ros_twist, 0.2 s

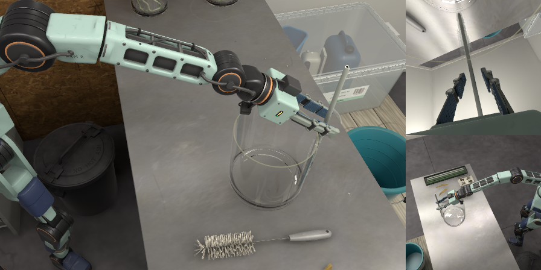R 786 493 251, 69 47 -55, -56 83 1, 46. Camera 847 -155 926, -32 54 -78, 86 51 1

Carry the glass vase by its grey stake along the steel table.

twist: {linear: {x: 0.082, y: 0.052, z: -0.042}, angular: {x: -0.01, y: -0.01, z: 0.01}}
gripper: {position: 0.036}
